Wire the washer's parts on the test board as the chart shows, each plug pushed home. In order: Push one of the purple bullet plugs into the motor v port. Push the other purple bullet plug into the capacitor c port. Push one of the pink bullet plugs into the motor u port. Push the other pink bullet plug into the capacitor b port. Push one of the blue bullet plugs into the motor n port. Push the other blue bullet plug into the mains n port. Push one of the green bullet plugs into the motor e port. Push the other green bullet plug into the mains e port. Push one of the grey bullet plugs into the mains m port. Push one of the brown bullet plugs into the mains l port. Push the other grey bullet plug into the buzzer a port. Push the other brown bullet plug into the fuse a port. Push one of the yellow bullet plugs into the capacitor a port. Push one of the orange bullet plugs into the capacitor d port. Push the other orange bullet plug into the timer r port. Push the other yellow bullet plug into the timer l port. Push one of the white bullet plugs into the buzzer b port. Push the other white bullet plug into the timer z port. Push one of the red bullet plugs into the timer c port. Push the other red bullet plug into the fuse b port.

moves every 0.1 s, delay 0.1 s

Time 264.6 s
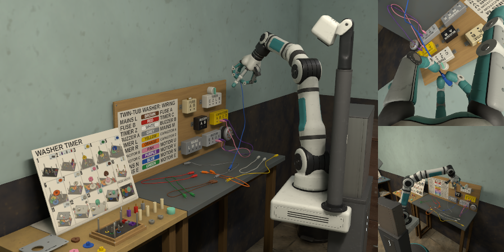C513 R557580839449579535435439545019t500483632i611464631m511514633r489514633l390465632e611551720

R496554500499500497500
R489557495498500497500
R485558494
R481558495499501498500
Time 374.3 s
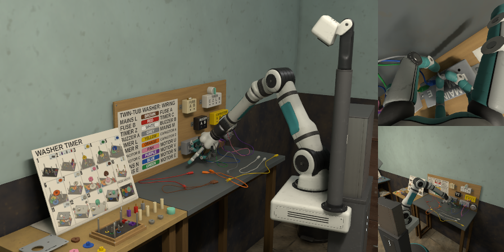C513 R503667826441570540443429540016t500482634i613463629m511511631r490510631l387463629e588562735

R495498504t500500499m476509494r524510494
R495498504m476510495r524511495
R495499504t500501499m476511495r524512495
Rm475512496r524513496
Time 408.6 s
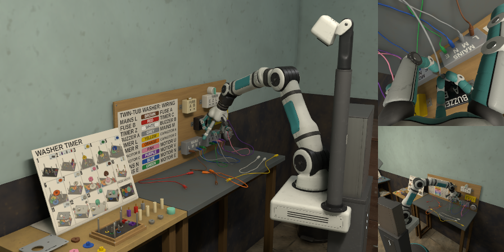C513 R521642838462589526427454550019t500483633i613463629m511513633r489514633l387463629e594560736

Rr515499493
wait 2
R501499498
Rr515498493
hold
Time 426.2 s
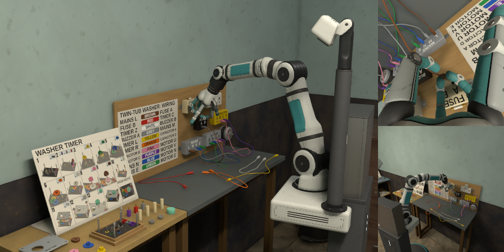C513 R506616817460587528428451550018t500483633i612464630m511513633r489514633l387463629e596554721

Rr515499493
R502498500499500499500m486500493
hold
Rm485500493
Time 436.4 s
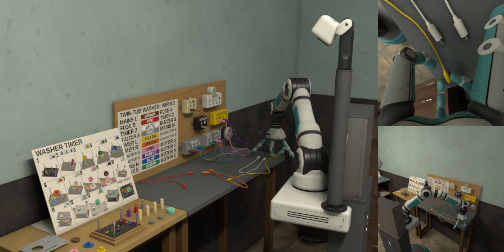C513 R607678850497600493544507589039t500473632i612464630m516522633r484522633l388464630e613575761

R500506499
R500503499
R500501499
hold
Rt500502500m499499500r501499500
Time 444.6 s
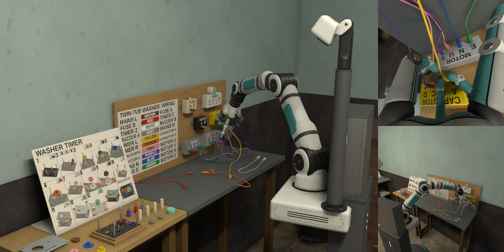C513 R543641870474587542420456541019t500483633i613464629m511515633r489513633l387463629e596569750

hold
hold
Rm484497491r515500492
Rm484496491
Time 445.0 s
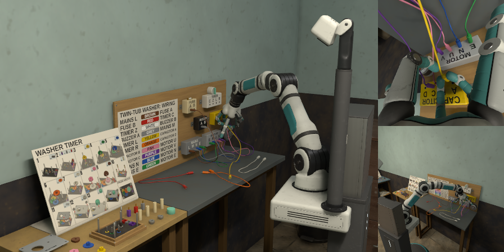C513 R543641870474587542420456542019t500483633i613464629m511515633r489513633l387463629e596569750

hold
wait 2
Rr516501493
hold
Rm483496491
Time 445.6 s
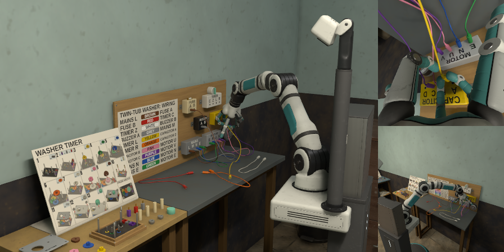C513 R543641870474587542420456542019t500483633i613464629m511515633r489513632l387463629e596569750

Rm483495491
hold
hold
Rr517501493
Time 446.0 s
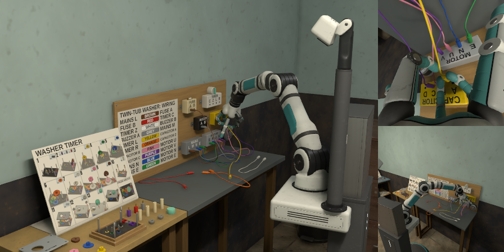C513 R543641870474587542420456542019t500483633i613464629m511514633r489513632l387463629e596569750

hold
R499497500500499500500m483495490
R495495502499497500500t500501499
R492495503499497499500
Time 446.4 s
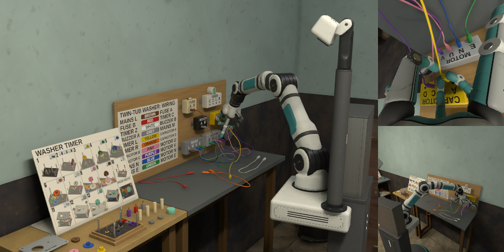C513 R543641870474587542420456541019t500483633i613464629m511514633r489514633l387463629e596569750

R493498503r518501492
R494499503501499502500
R496497503502499506500
R496497503503499509500
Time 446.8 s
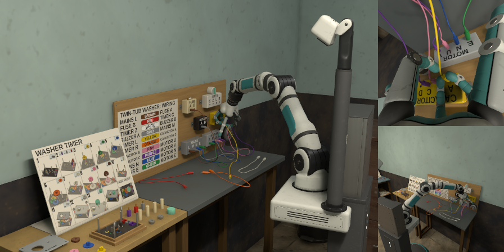C513 R539640872471587541420455539018t500483632i613464629m511513632r489513632l387463629e595571752

R495498502505499512500m482497491r518503493
R496498502504500510500
R498497501502500505500
Rm482500492r519505494
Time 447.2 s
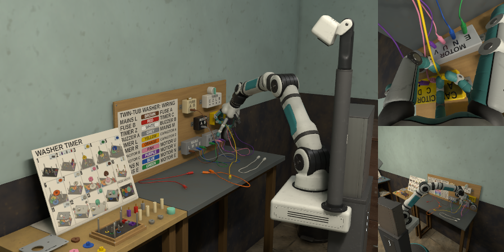C513 R538640873460580544426443536015t500483632i613464629m511510631r489511631l387463629e597569751

Rt500499500m482502493
Rr519506494
R496498500502500504500m482503494
R494498501504500509500m481504494r520507494
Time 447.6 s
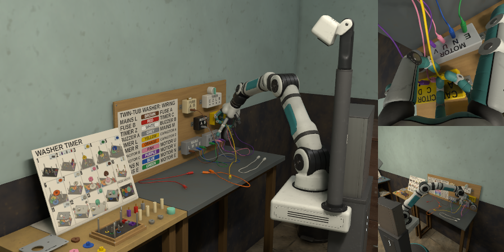C513 R538640873457578545428441535016t500483632i613464629m510510630r489512631l387463629e597569751

R492497501505499511500r520507495
R492497502504499510500m481505495
R492498503503500507500m481506496r521509496
R493498503m481507497
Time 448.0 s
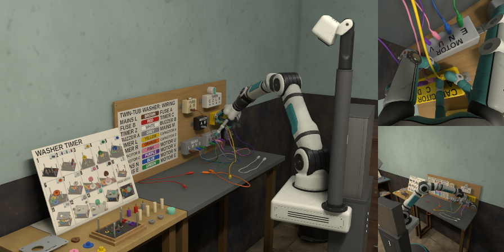C513 R536640874447570549436430532016t500483632i613464629m510510630r488511631l387463629e599568750

R494497502m481508497r522510496
R493498503501500501500m481509497
Rm481510497r522511496
R494499503m481511497r523512496
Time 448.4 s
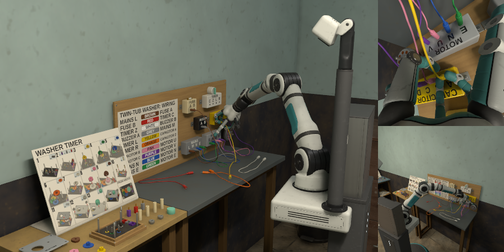C513 R536640874447569549437429531015t500483632i613464629m510509630r489511631l387463629e599568751

Rm481512498
Rm481513499r523513497
Rm480514499
Rm480515500r524514497
hold
R495499502t500496500m482520499r521518497
R498500500t500493500m485524499r518522497
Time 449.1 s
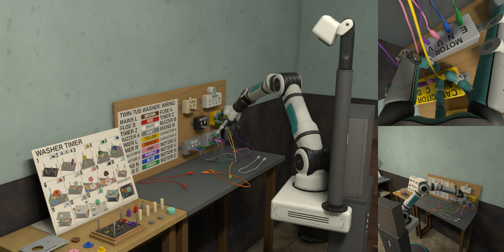C513 R536640874446569549437429531016t500482632i613464629m511511631r489512632l387463629e599568750

R500500500t500490501m487528499r514526497
R499499500m489527498r512525497
R498497500m489523498r511522497
R499495499m488519497r510518498
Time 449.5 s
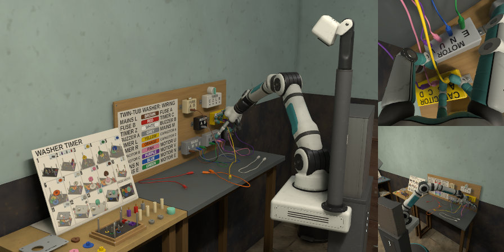C513 R538642874447569549437429531039t500473633i613464629m513526632r489525631l387463629e600568750

R499494499m490515499r510515499
R499494499r509512500
R499493499m491510500r509510500
R499493499m491508500r508508500
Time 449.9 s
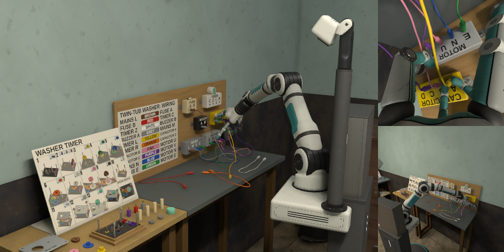C513 R539643873447569549437429532048t500471633i613464629m513532632r489532631l387463629e600567750

R501493498m492506500r508506500
R503492497m492503500r507505501
R507491494499500501500m492501499r507503500
R511489490497500503500m493499497r506501499
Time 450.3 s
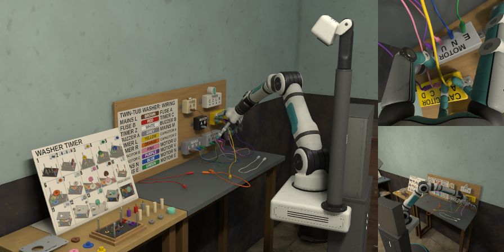C513 R539643872447569549437429532051t500472633i613464629m513535635r488533634l387463629e601566749

R516489486494500505500m493496496r507498497
R520492484492500506500m501492498r498493498
R523492483492500504500m509492500r491492499
R527489481494500499500m508491500r492491500
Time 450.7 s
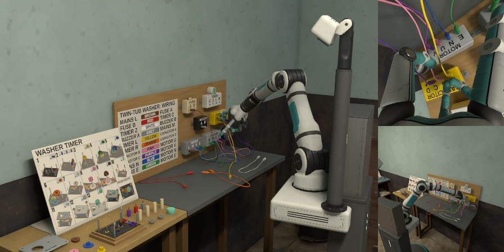C513 R545639868443569543442428538046t500472633i613464629m508532632r492532633l387463629e604564746

R529487478495500495500m505494500r495494500
R529487474495500493500t500501499
R523493469494502493500
R512501462494505492500r500499500
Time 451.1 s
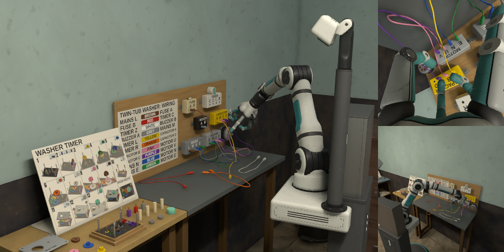C513 R558635858446575538438434543040t500472633i613464629m516523632r484523632l387463629e609559738

R499509455493508491500
R486514451492511490500
R478517450490513490500
R474518451489513490500
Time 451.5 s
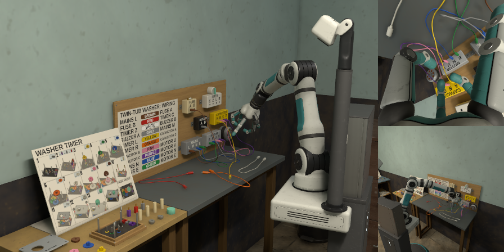C513 R559639840460585535437447557039t500472632i613464629m516523632r484522632l387463629e609553725

R473519452489513490500
R472519454488513490500
R471519455488513491500
R471520456488513492500
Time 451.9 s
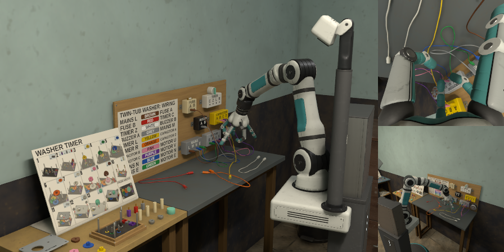C513 R546648816483595525445470578039t500472632i613464629m516523632r484522632l387463629e603551718

R471521456487513493500
R470521457486513494500
R471522458487513495500
R473522461488512496500
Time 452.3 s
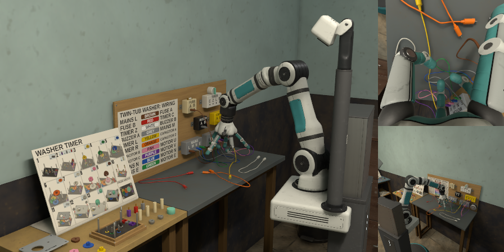C513 R535657799495599511457488590039t500472632i613464629m516523632r484522632l387463629e597553720

R477521468489510497500
R482519476491508498500
R489514485494505499500
R496506493
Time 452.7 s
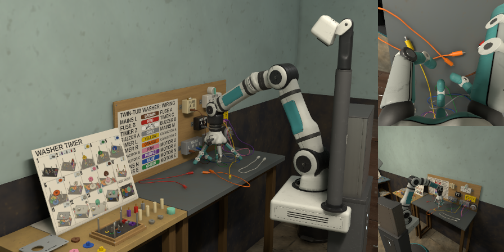C513 R524667783502600495473506596039t500472632i613464629m516523632r484522632l387463629e587557724

hold
hold
hold
hold
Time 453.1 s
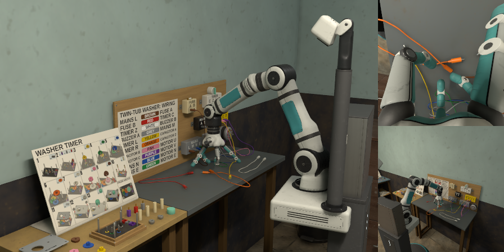C513 R523668782502600493473507596039t500472632i613464629m516523632r484522632l387463629e587557724

R501500500
R502500501
hold
hold
hold
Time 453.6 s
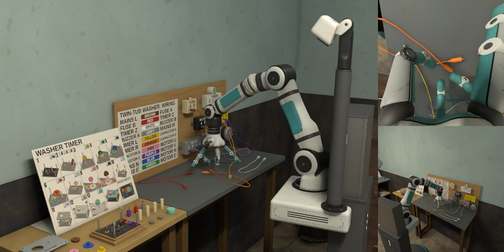C513 R524668783502600493473507596039t500472632i613464629m516523632r484522632l387463629e587557725

R501507500
R501515500500501500500
R501520500
R501520501500501501500
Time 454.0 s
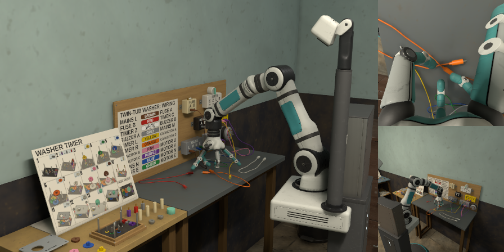C513 R524674783502600493474507596039t500472632i613464629m516523632r484522632l387463629e585559726

R501516500
R501511500
R501507500
R501504500
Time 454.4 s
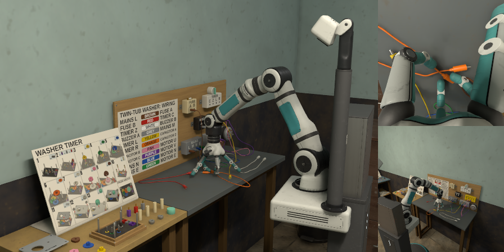C513 R524679783501600493475507596039t500472632i613464629m516523632r484522632l387463629e584560728

hold
hold
Rt500501500m499499500r501499500
Rt500505500m497496500r503496500
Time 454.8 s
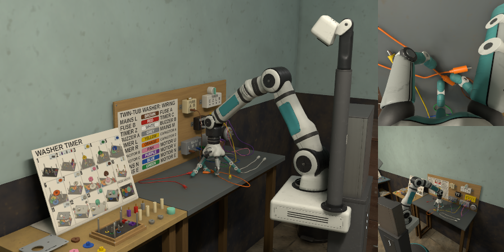C513 R524680783501600493475507596039t500472632i613464629m516523632r484522632l387463629e584560728

Rt500508500m495493500r505493500
Rt500502500m499498500r500499500
Rt500502499i499500501m499498499r501498499l502501502
Rt500504497i496501504m497496497r503497497l506502505
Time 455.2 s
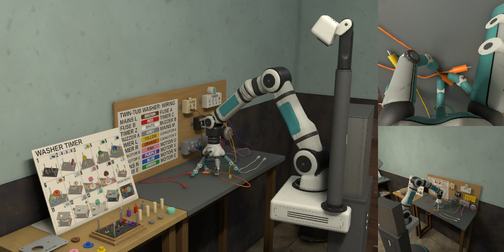C513 R524680783501600493475507596029t500478632i613464629m514518632r486518632l387463629e584560728

Rt500505497i493502506r504495497l506502505
Ri493502506l506502505
Ri494502505l506502505
Rt500502500i494502505m497498499r503498499l506502505
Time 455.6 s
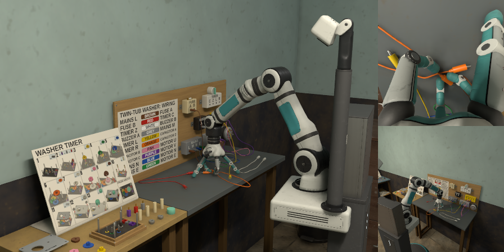C513 R524680783501600493475507596022t500482629i606465635m513515631r487515631l394466635e584560728

Ri494502504l506502504
Ri496501503l506502504
Rt500502499i497501502m496498498r504498498l506502504
Ri496501502l507502504
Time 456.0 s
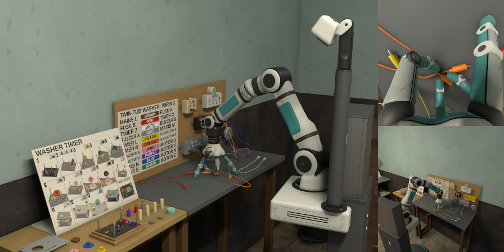C513 R524680783501600493475507596021t500483630i601467639m512514631r487514631l399467639e584560728

Ri498501501m496498498
Ri496501502r504498499l507502504
Ri494502504l507502504
hold
